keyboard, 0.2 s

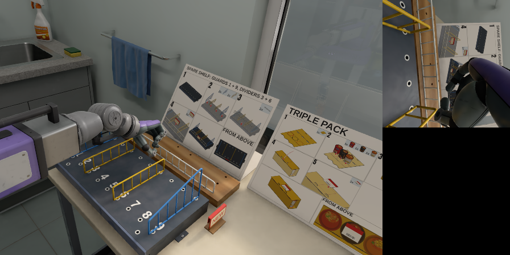R -61 516 683, 59 81 -7, 16 -3 99, 0, tips 18 34 104, 18 62 105, 7 36 87, -9 31 78, -19 33 71. Base. Camera 1474, 4 53 85, 100 -8 0

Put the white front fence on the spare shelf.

> d5 f3 w11 e8
